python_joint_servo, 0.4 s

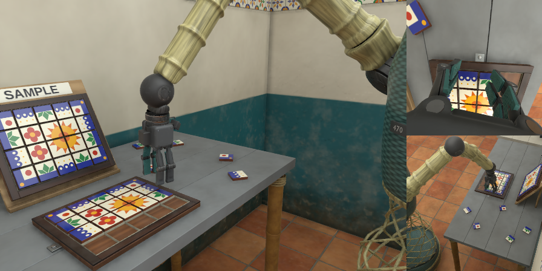R joints 133 5 14 99 -29 -36 -2, 780 -149 65, 5 -5 -100, -52 85 -6, 64. Torso joints 620. Base. Camera 722 671 410, -8 -96 -28, -100 9 -1
arm.servo_j([2.324, 0.087, 0.245, 1.730, -0.499, -0.633, -0.037])
arm.gripper.move(0.064)
torso.move(0.620)
base.move(0.000, 0.000, 0.000)

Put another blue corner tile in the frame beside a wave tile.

arm.servo_j([2.325, 0.164, 0.082, 1.674, -0.315, -0.654, 0.216])
